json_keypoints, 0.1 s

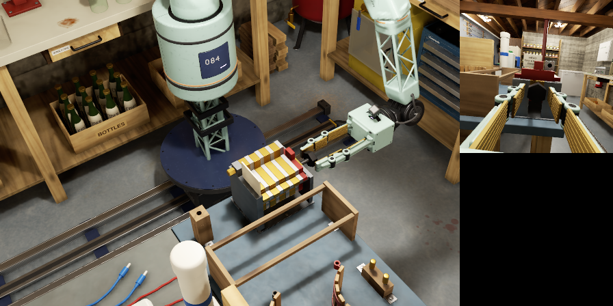R 776 -37 94, 0 -100 0, -100 0 -4, 57. Base. Camera 1596 -716 1227, -62 31 -72, 52 85 -8
{"arm": {"points": [775.8, 82.7, 94.1, 814.2, -37.3, 96.1, 737.3, -37.3, 92.7]}, "base": [0.0, 0.0, 0.000]}

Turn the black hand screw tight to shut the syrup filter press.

{"arm": {"points": [775.1, 80.1, 94.8, 812.8, -39.9, 86.9, 737.5, -39.9, 102.6]}, "base": [0.0, -0.1, 0.000]}
